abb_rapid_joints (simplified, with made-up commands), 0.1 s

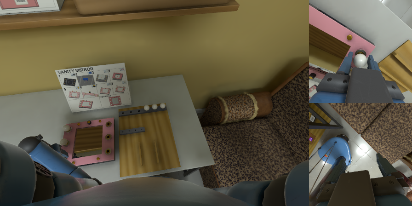R joints 99 -8 117 0 -109 -76, 32 -511 117, 0 0 -100, -40 -92 0, 94. L joints 61 -2 103 0 -101 151, 246 519 75, 0 0 -100, -54 84 0, 47. Torso joints 772. Base. Camera 100 3 884, 54 3 -84, 5 -100 0
T_ROB_R: MoveAbsJ [99.2,-7.8,116.9,-0.2,-109.2,-75.7], v10, fine, tool0;
T_ROB_R: g_MoveTo 94.0;
T_ROB_L: MoveAbsJ [61.4,-1.5,102.9,0.2,-101.4,151.1], v10, fine, tool0;
T_ROB_L: g_MoveTo 47.2;
Set_torso [771.5];
Set_base [0.0,0.0,0.0];

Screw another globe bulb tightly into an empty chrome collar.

T_ROB_L: MoveAbsJ [61.4,-1.6,102.9,0.2,-101.3,166.6], v10, fine, tool0;
T_ROB_L: g_MoveTo 41.2;
Set_base [0.1,0.1,0.0];
